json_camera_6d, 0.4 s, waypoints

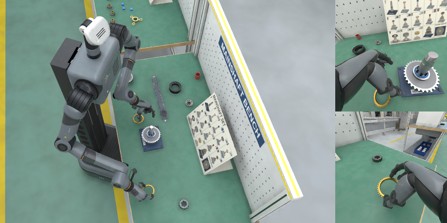R -117 462 1872, 38 12 92, 56 76 -32, 37, tips 17 11 119, 27 84 120, 6 45 64, -14 43 57. L -136 34 2038, 4 82 57, -86 32 -40, 52, tips 16 0 123, 28 -93 125, 6 -43 75, -13 -40 66. Base. Camera 1922, 6 -48 -87
{"right": {"position": [-0.117, 0.462, 1.872], "rotation": [0.740, -0.634, -0.223, 0.557, 0.764, -0.325], "gripper": 0.037, "thumb": [0.017, 0.011, 0.119], "index": [0.027, 0.084, 0.120], "middle": [0.006, 0.045, 0.064], "ring": [-0.014, 0.043, 0.057]}, "left": {"position": [-0.136, 0.034, 2.038], "rotation": [0.505, 0.479, -0.718, -0.862, 0.317, -0.395], "gripper": 0.052, "thumb": [0.016, 0.000, 0.123], "index": [0.028, -0.093, 0.125], "middle": [0.006, -0.043, 0.075], "ring": [-0.013, -0.040, 0.066]}, "base": [0.000, 0.000, 0.000]}

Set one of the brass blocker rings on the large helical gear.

{"right": {"position": [-0.116, 0.426, 1.869], "rotation": [0.736, -0.640, -0.219, 0.565, 0.760, -0.320], "gripper": 0.022, "thumb": [0.020, 0.031, 0.114], "index": [0.025, 0.061, 0.115], "middle": [0.006, 0.045, 0.065], "ring": [-0.013, 0.043, 0.057]}, "left": {"position": [-0.136, 0.034, 2.038], "rotation": [0.505, 0.474, -0.721, -0.862, 0.316, -0.396], "gripper": 0.052, "thumb": [0.015, 0.000, 0.123], "index": [0.028, -0.093, 0.125], "middle": [0.006, -0.043, 0.075], "ring": [-0.013, -0.040, 0.066]}, "base": [0.000, 0.000, 0.000]}
